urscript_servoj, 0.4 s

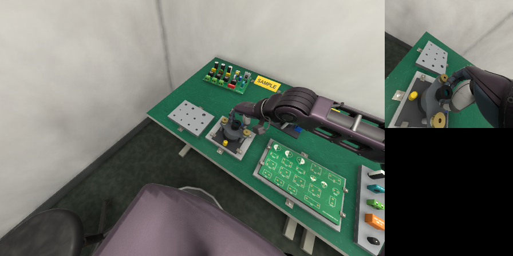R joints 87 35 -89 119 72 -57 26, 427 31 860, 0 0 -100, 46 89 0, 27, tips 12 19 104, 20 59 106, 5 59 105, -9 35 47, -18 35 43. Torso joints 542. Base. Camera 111 34 1250, 47 28 -84, 51 -86 0
servoj([1.5149, 0.6144, -1.5558, 2.0832, 1.2568, -0.9863, 0.4518])
rq_move(168)
set_thumb([0.012, 0.019, 0.104])
set_index([0.020, 0.059, 0.106])
set_middle([0.005, 0.059, 0.105])
set_ring([-0.009, 0.035, 0.047])
set_little([-0.018, 0.035, 0.043])
set_torso([0.542])
set_base([0.000, 0.000, 0.0000])

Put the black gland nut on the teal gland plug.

servoj([1.5040, 0.6150, -1.5603, 2.0826, 1.2435, -0.9805, 0.4526])
rq_move(215)
set_thumb([0.013, 0.030, 0.102])
set_index([0.019, 0.052, 0.104])
set_middle([0.005, 0.053, 0.103])
set_ring([-0.009, 0.036, 0.047])
set_base([0.000, 0.000, -0.0003])
